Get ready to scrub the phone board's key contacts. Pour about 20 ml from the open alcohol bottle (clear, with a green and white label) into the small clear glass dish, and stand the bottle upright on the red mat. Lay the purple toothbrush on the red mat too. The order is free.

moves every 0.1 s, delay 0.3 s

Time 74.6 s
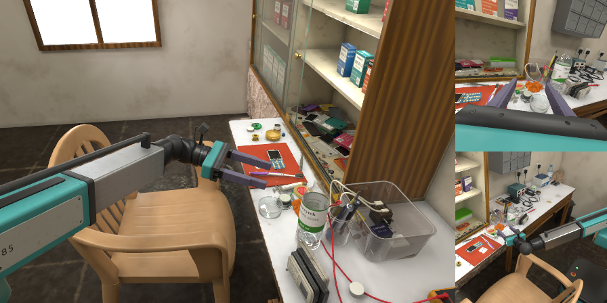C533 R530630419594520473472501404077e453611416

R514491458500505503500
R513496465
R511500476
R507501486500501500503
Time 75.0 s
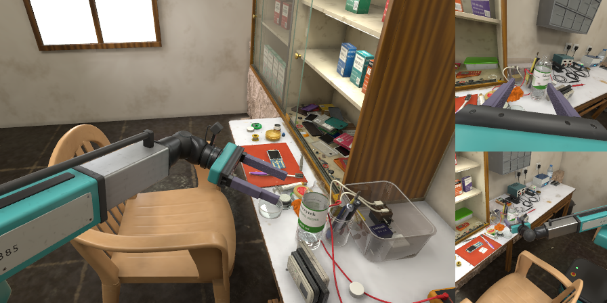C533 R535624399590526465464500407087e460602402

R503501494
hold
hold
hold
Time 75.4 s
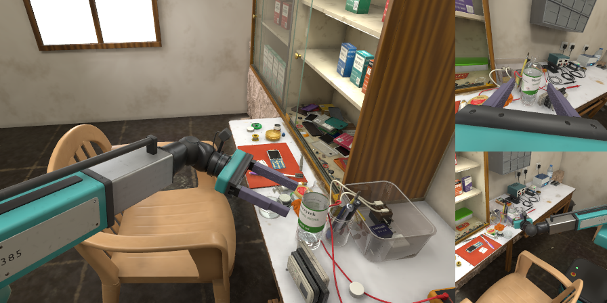C533 R539624391590526464463500407087e462602396

hold
hold
R504501498
R510502496500500500496
R517505493
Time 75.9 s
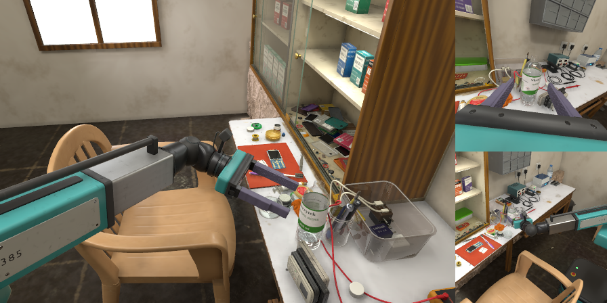C533 R539624391590526464462500407090e462602396

R523507491500500500494
R526507489
R526507489
R520505491
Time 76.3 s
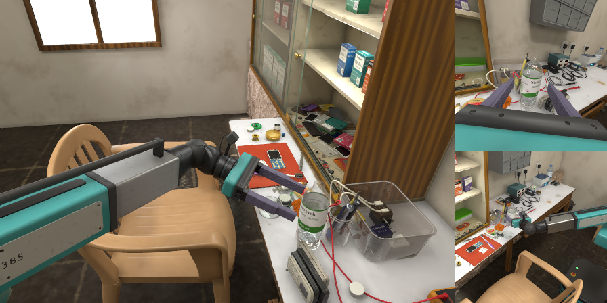C533 R544626389590526464462500407087e466603395

R512503495
R505501498
hold
hold
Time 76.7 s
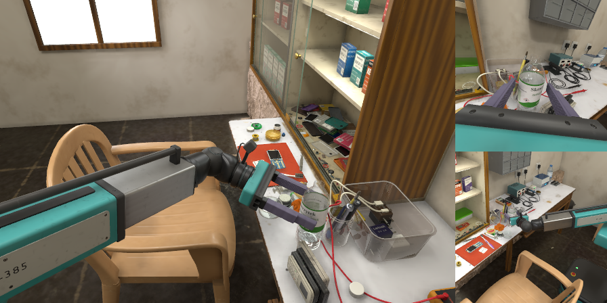C533 R554629385589526463462500407084e476606392

R500500500500500500471
hold
hold
hold
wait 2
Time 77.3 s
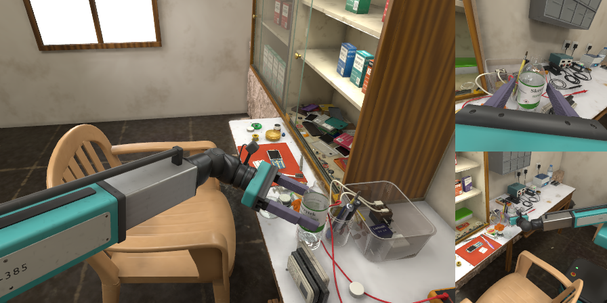C533 R554629385589526463462500407065e476606391

hold
R500500500500500500492
hold
hold
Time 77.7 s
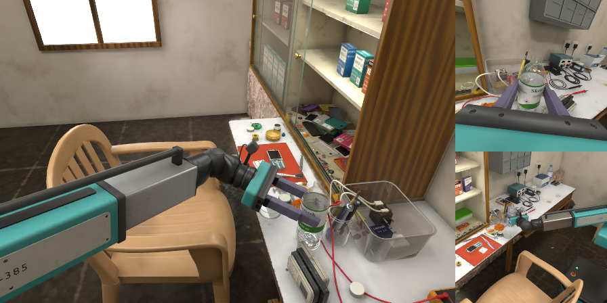C533 R554629385589526463462500407061e476606391

R499495501
R498488503
R496478506501500500500
R492473509502500500500
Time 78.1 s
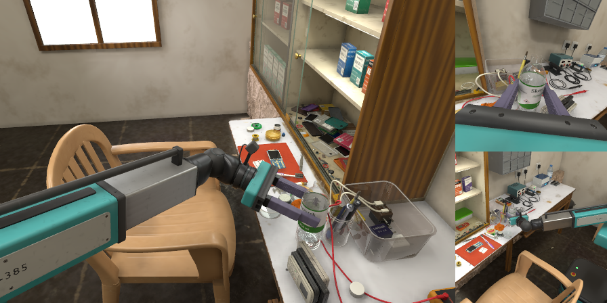C533 R554628385589526463462500407061e476605392

R487477514505500501500
R481485521509500501500
R474492528513500501500
R470496533516500502500
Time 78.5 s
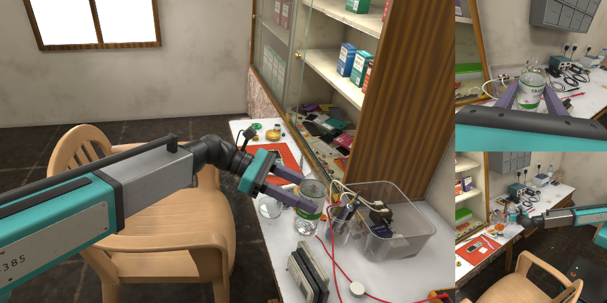C533 R551620388589527464462502407061e474598393

R471498536518500503500
R475500536519500503500
R481503535519500502500
R487504534519499502500
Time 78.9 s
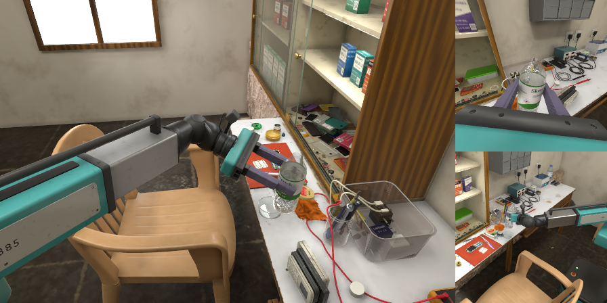C533 R539616403588538472462523410061e463588401

R492506533519499503500
R494507532519500503500
R495508529519500503500
R496509526519499503500
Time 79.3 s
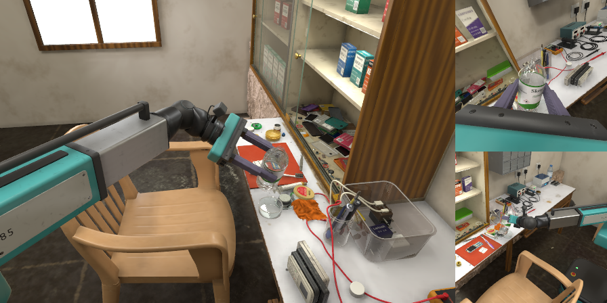C533 R532618417587547484461546420061e459584407

R497511523519499503500
R498512520519500503500
R498513517518500503500
R498512514517500502500
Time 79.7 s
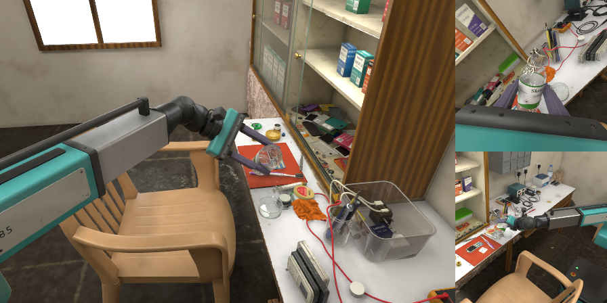C533 R531622429585553499459564435061e459584408

R498509510513500502500
R499505506508499501500
R500502503504499501500
hold
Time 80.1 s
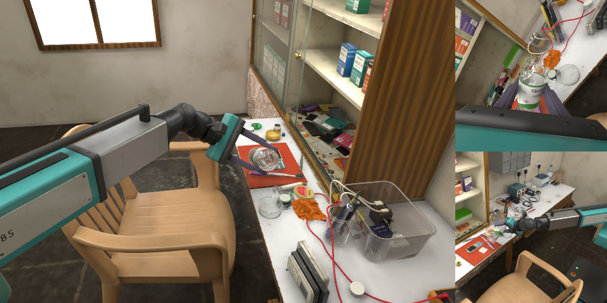C533 R530627435583555511456576453061e459587406

R500500500
hold
R500500500501500500500
R499504502506500501500
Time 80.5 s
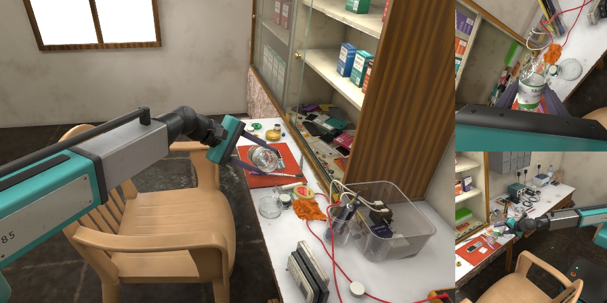C533 R530628436582555514456578455061e459587405

R499509503512500501500
R499512503514500502500
R499513503514500502500
R499512503513500502500
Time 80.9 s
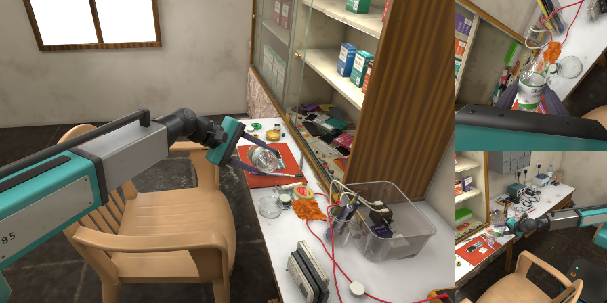C533 R529630437582554519455581462061e459590402

R499511502513500502500
R499510501512500502500
R500509500511500502500
R500508500509500502500
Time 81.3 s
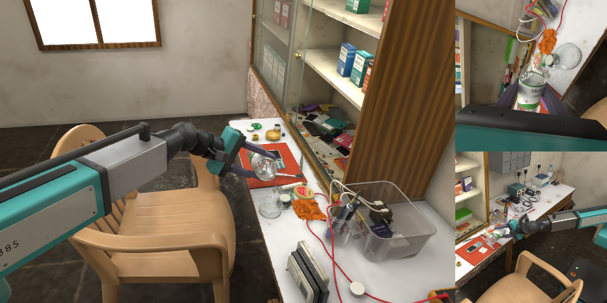C533 R529635438580552529453585479061e460595396

R500507500508500501500
R500504500507500501500
R500501500506500501500
R500499500505500501500
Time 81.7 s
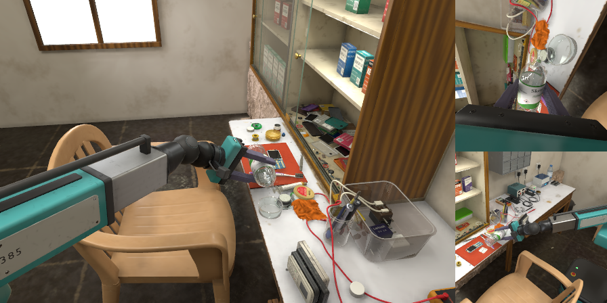C533 R529639438579549536451587491061e460600392

R500499499505500500500
R500499499505500500500
R500499499504500501500
R500498500503500501500
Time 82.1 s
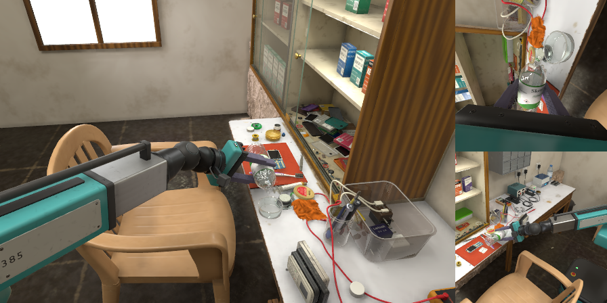C533 R529639438579547540450586499061e460602389

R500498500503500500500
hold
R500499499502500500500
hold
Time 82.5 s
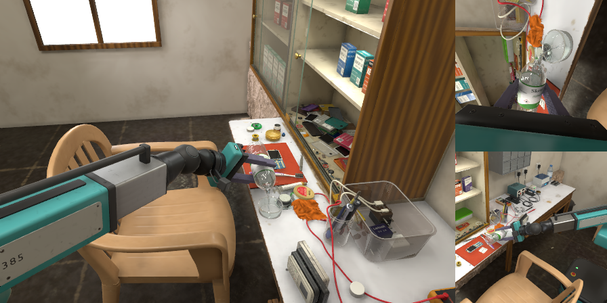C533 R529638438578545543449586503061e460602388

hold
hold
hold
R500499500
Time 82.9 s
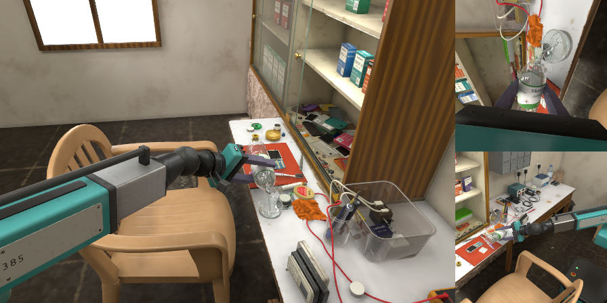C533 R529638437578544543449586505061e460602387

hold
hold
hold
hold
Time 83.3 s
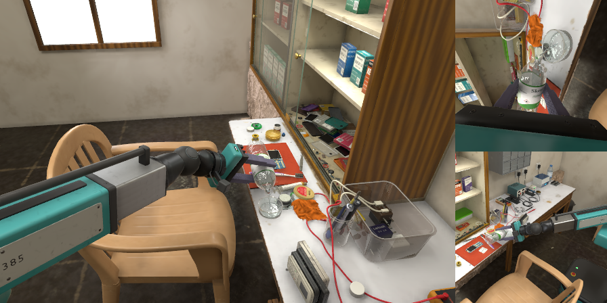C533 R529638437578544543449586505060e460602387

hold
hold
hold
R500501500499500500500
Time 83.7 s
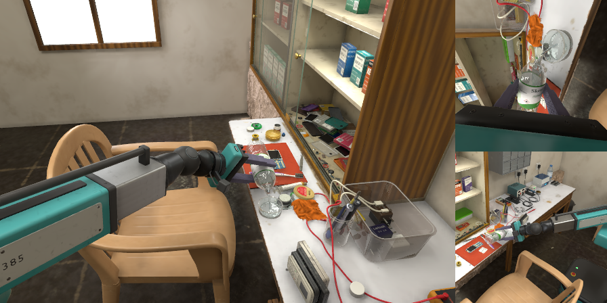C533 R529638437578544543449586505060e460602387

R500501501496500500500
R500502501494500499500
R500502501491500499500
R500499500489500498500
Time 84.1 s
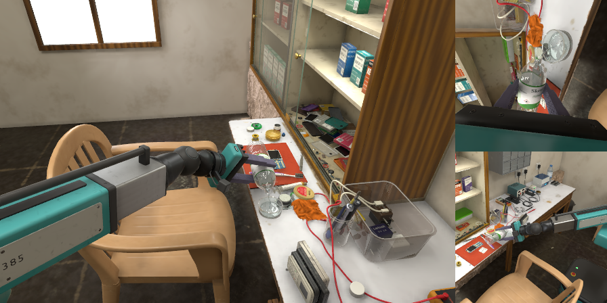C533 R529639438578545542449586503060e460602388

R500494500487500498500
R500490500486500498500
R500488500487500498500
R500490499489500498500
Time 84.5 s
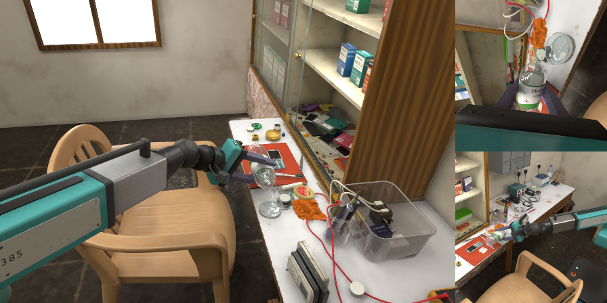C533 R529638438580549535451587489060e460599393

R500493499492500499500
R500496500
hold
hold
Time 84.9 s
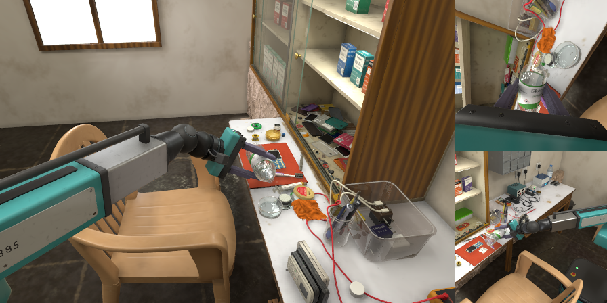C533 R529634438581553526453584474060e459594398

hold
hold
hold
hold
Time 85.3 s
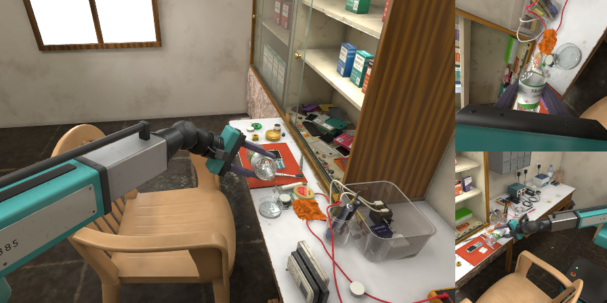C533 R529634438581553526453584474060e459593398

hold
hold
hold
hold
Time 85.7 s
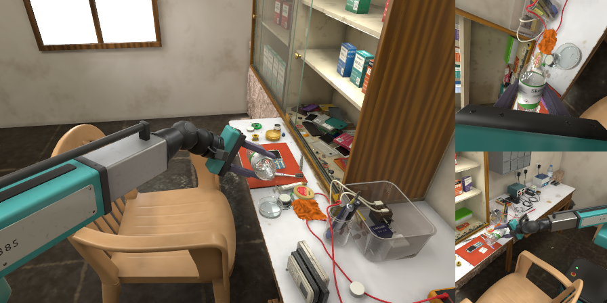C533 R529634438581553526453584474060e459593398

hold
hold
hold
hold
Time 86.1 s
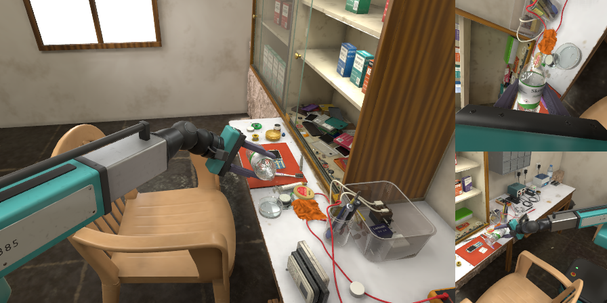C533 R529634438581553526453584474060e459593398

hold
hold
hold
R501498502498499499500
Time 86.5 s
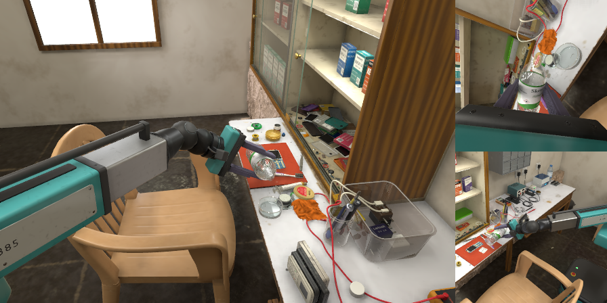C533 R529634438581553526453584474060e459593398

R501496505495499498500
R501493510491498498500
R501491515488497497500
R502489518485496496500
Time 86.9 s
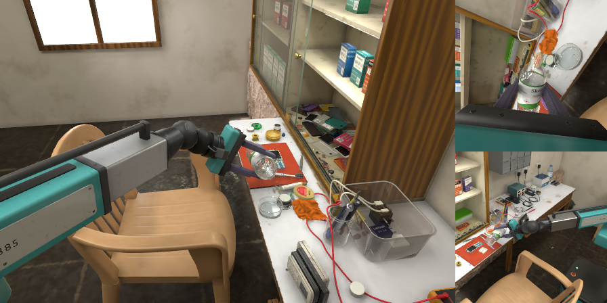C533 R529633439581553525454584471060e459593400

R503488520484495496500
R502487521483495496500
R502487520483495496500
R502487520484495495500
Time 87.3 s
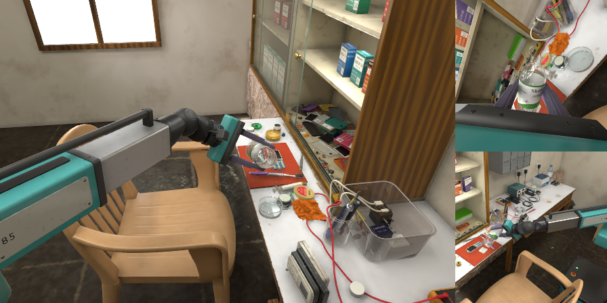C533 R530629446582554518461578451060e460589411

R502488520484495495500
R501490521484495495500
R501492521484495495500
R499494522484494494500
